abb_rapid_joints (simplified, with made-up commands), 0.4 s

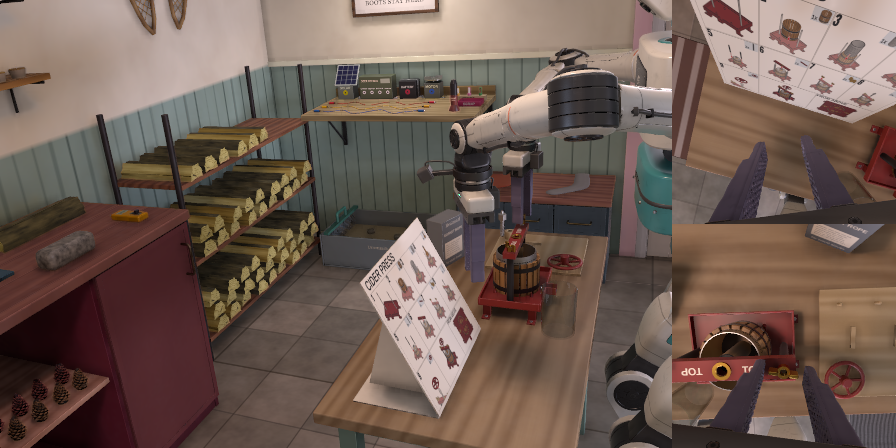R joints 83 45 -96 120 -100 83 -88, 372 -164 842, 0 0 -100, -27 -96 0, 46. L joints 113 49 -123 111 -81 70 -104, 430 241 886, 0 0 -100, 34 -94 0, 41. Torso joints 345. Base. Camera 266 1380 1445, 33 -87 -36, -94 -32 -9
T_ROB_R: MoveAbsJ [82.8,45.3,-95.6,120.3,-99.8,83.3,-88.5], v10, fine, tool0;
T_ROB_R: g_MoveTo 45.6;
T_ROB_L: MoveAbsJ [112.7,49.0,-123.5,110.5,-81.2,70.2,-104.4], v10, fine, tool0;
T_ROB_L: g_MoveTo 41.1;
Set_torso [345.4];
Set_base [0.0,0.0,0.0];

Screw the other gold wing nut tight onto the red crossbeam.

T_ROB_R: MoveAbsJ [82.9,43.3,-95.2,116.6,-99.2,83.4,-90.1], v50, fine, tool0;
Set_base [-0.1,0.1,0.0];
